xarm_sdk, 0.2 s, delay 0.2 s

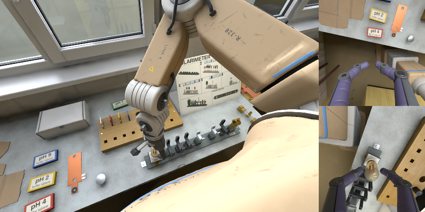R 254 -145 123, 2 0 -100, 99 11 2, 40, tips 0 -29 146, 0 28 147. L 274 330 248, -2 0 -100, 0 -100 0, 14, tips 0 16 146, 0 -15 147. Base. Head -35 51. Camera 79 -42 650, 51 -36 -78, -58 -82 0
right.set_servo_cartesian([253.7, -144.8, 122.7, 179.1, 0.1, 96.3])
right.set_gripper_position(269)
right.move_thumb(0.0, -28.6, 146.2)
right.move_index(0.0, 28.0, 146.8)
left.set_servo_cartesian([274.2, 329.5, 247.6, 179.9, 0.9, -0.1])
left.set_gripper_position(95)
left.move_thumb(0.0, 15.7, 146.2)
left.move_index(0.0, -15.0, 146.5)
base.move(0.0, 0.0, 0.0)
head.move(-35.3, 51.2)

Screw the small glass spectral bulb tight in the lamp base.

right.set_servo_cartesian([253.4, -144.1, 122.6, 179.2, 0.2, 96.1])
right.set_gripper_position(193)
right.move_thumb(0.0, -22.5, 146.2)
right.move_index(0.0, 23.0, 146.8)
left.set_servo_cartesian([274.1, 329.8, 247.6, 179.9, 0.9, -0.1])
left.set_gripper_position(98)
left.move_thumb(0.0, 15.9, 146.2)
left.move_index(0.0, -15.4, 146.6)
base.move(0.0, -0.1, 0.0)
